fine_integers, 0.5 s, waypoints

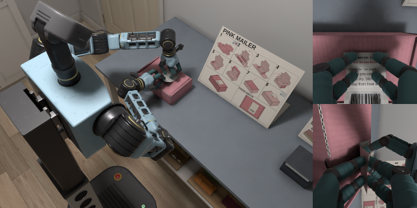R 486 91 910, 91 5 -42, 42 3 91, 0, tips 18 -5 130, 19 7 131, -19 6 130, -19 -6 130. L 558 95 893, 7 0 -100, 6 -100 0, 24, tips 19 20 131, 19 -20 131, -19 -20 131, -19 19 131. Base. Camera -136 -646 1981, 38 47 -80, 75 -66 -4
48565,9147,91000,14773,15770,10044,0,1839,-496,13044,1857,730,13056,-1857,633,13049,-1857,-587,13016,55783,9497,89261,-31362,-943,-1122,2362,1889,2009,13112,1857,-1973,13131,-1857,-1995,13104,-1857,1931,13064,0,0,0

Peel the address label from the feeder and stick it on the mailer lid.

48699,9178,90969,14775,15763,10050,0,1836,244,12710,1857,-391,12544,-1857,-526,12495,-1857,400,12542,55602,9523,88148,-31357,-933,-1095,2371,1892,2014,13109,1857,-1982,13126,-1857,-2052,13121,-1857,2040,13116,1,5,-2
